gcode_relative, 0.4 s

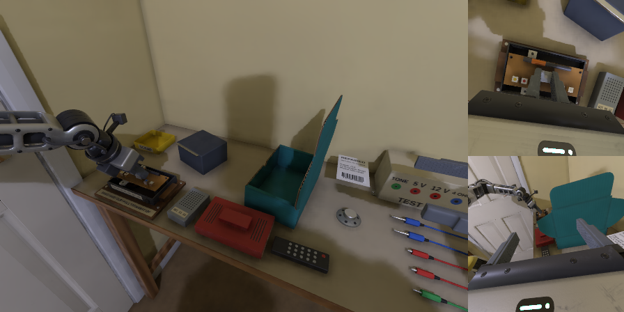R 445 -113 229, 8 99 -9, 100 -8 -2, 110. L 414 471 57, 47 1 -88, 3 -100 0, 19. Base. Head 26 36. Camera 119 38 445, 73 36 -59, 44 -90 0

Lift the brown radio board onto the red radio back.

T2 G91 G1 X-11.5 Y-20.8 Z44.2 A0.0 B0.0 C0.0 S0.0
